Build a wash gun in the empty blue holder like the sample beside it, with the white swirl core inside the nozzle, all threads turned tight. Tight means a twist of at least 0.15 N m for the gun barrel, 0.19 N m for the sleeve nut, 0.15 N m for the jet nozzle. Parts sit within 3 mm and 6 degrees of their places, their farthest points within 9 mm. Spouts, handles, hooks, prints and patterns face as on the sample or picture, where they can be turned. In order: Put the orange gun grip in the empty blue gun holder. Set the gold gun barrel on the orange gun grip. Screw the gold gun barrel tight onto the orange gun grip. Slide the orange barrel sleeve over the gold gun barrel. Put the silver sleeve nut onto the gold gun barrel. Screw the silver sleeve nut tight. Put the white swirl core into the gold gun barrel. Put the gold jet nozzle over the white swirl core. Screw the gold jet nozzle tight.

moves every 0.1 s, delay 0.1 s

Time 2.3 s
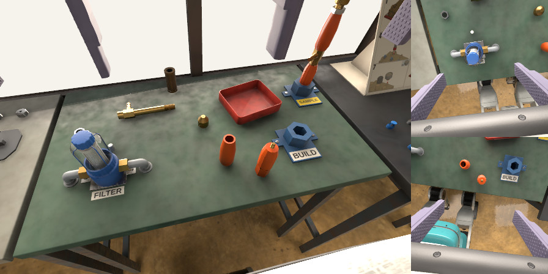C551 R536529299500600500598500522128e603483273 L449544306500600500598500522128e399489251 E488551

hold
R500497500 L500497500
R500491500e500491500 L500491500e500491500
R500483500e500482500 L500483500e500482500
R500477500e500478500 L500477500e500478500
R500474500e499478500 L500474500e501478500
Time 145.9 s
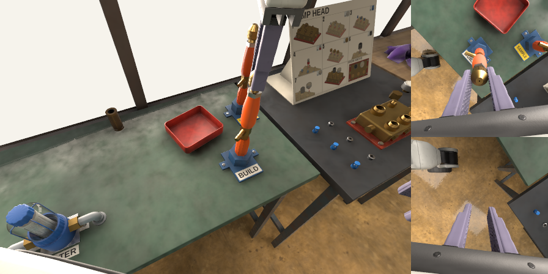C550 R578576276500600500534500594030e630505222 L526561331499600500509500600029e458497300 E512550

L500500500500528500500
L500500500500541500500e498505503
L500500500499550500500
L500500500499553500500
L500500500500554500500e499507504
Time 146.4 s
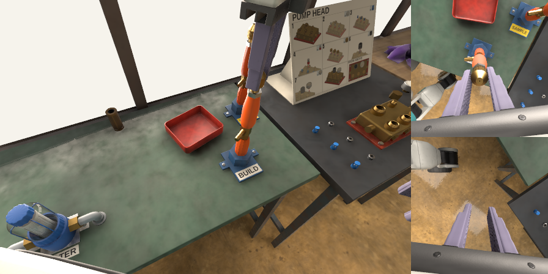C550 R578576276500600500534500594030e630505222 L526561331500600500565500576029e458500302 E512550

L500500500500554500500
L500500500499554500500e500507504
L500500500499554500500
L500500500500554500500
L500500500500554500500e500506502
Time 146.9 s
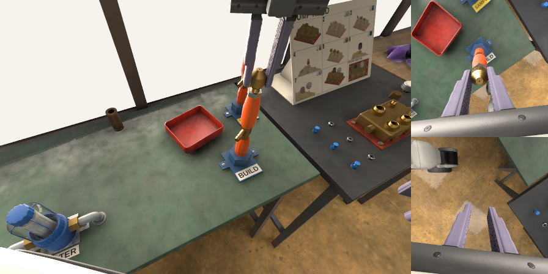C550 R578576276500600500534500594030e630505222 L526561331500600500599500483029e457505304 E512550

L500500500500555500500
L500500500500555500500e501505502
L500500500500554500500
L500500500500554500500
L500500500500554500500e501504502
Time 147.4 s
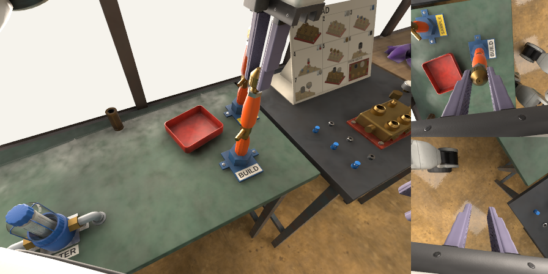C550 R578576276500600500534500594030e630505222 L526561331500600500535500406029e457508306 E512550

L500500500500554500500
L500500500500554500500
L500500500500555500500e501504501
L500500500500555500500
L500500500500554500500
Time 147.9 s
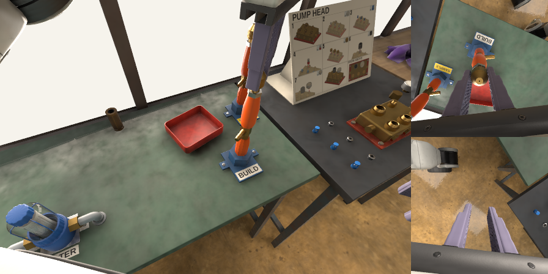C550 R578576276500600500534500594030e630505222 L526561331500600500436500423029e457511307 E512550

L500500500500554500500e501503501
L500500500500554500500
L500500500500554500500
L500500500500554500500e501503501
L500500500500553500500
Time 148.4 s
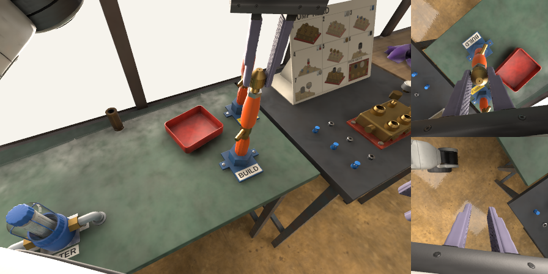C550 R578576276500600500534500594030e630505222 L526561331500600500401500516029e458514308 E512550

L500500500500546500500
L500500500500535500510
L500500500500519500508
L500500500500506500500
L500500500500501500500
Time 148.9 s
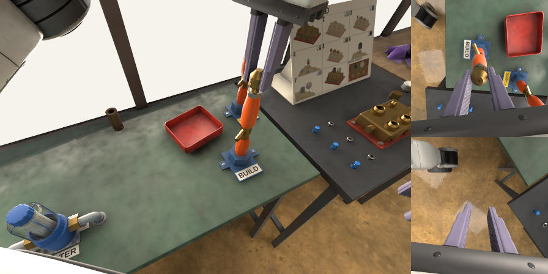C550 R578576276500600500534500594030e630505222 L526561331500600500437500578029e458516308 E512550

hold
hold
hold
hold
hold
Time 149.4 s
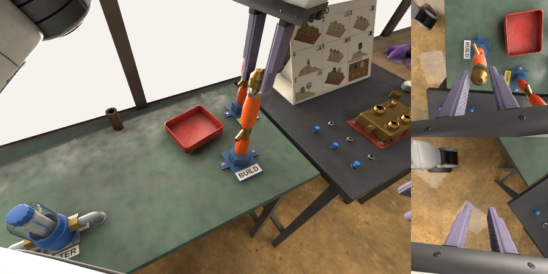C550 R578576276500600500534500594030e630505222 L526561331500600500438500578037e458516308 E512550

hold
L500500500500486500500e499496499
L500500500500470500500
L500500500500458500500
L500501500500450500500e499496499
L500500500500447500500
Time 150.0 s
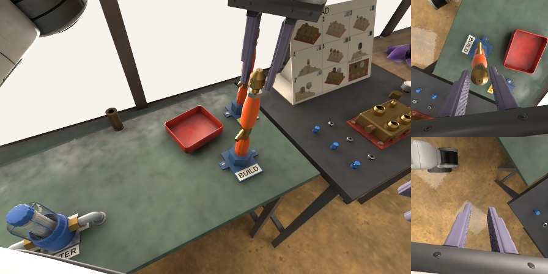C550 R578576276500600500534500594030e630505222 L526561331500600500408500539037e458515308 E512550

L500499500500446500500
L500500500500446500500e498494498
L500500500500446501500
L500500500500446501500
L500500500500446500500
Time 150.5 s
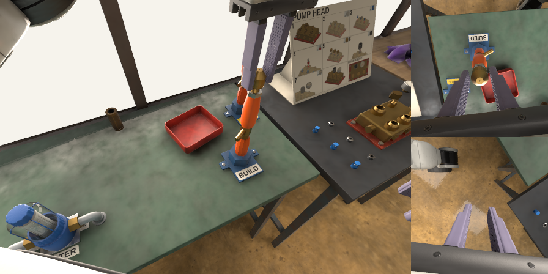C550 R578576276500600500534500594030e630505222 L526561331500600500420499441037e458512307 E512550

L499500500501445500500e497493498
L500500500500445500500
L500500499500446500500
L500500500500446500500e500494498
L500500500500446500500
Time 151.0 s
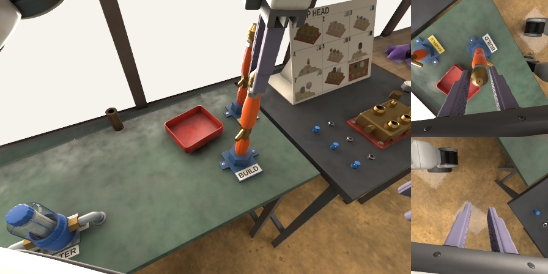C550 R578576276500600500534500594030e630505222 L526561331500600500511500401037e457509306 E512550

L500500500500446500500
L500500500500446500500e501493497
L500500500500446500500
L500499500500446500500
L500500500500446500500e501492496
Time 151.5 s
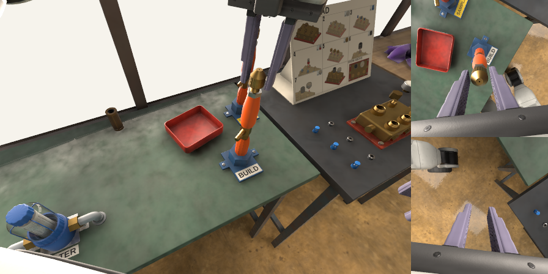C550 R578576276500600500534500594030e630505222 L526561331500600500591500460037e457506305 E512550

L500500500500446500500
L500500500500446500500
L500500500500446500500e500492496
L500500500500446500500
L500500500500446500500
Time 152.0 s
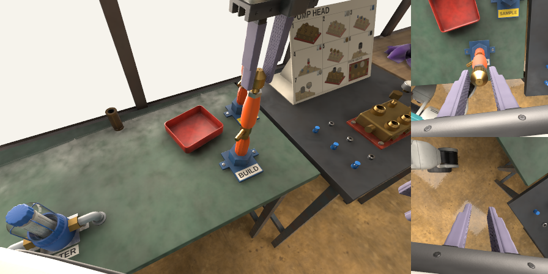C550 R578576276500600500534500594030e630505222 L526561331499600500581500559037e458502303 E512550

L500500500500447500500e501491495
L500500500500455500500
L500500500501465500500
L501500500501480500500
hold
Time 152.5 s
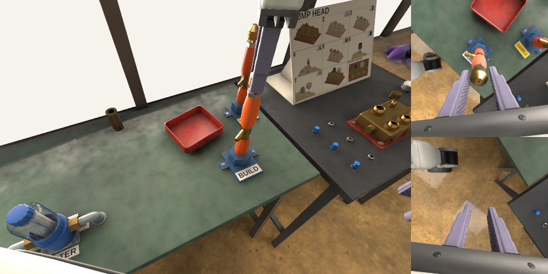C550 R578576276500600500534500594030e630505222 L526561331500600500512500599037e458498300 E512550

hold
L499500500500500500463
hold
hold
hold
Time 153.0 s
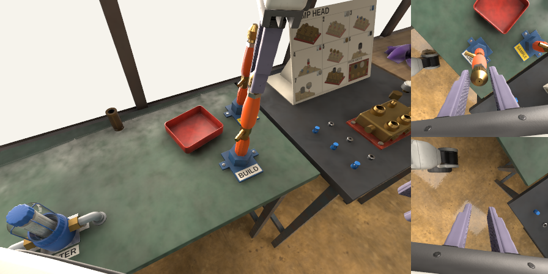C550 R578576276500600500534500594030e630505222 L526561331499600500509500600035e458498300 E512550

hold
hold
L500500500500503500500
L500500500500515500500
L500500500499528500500e499503501
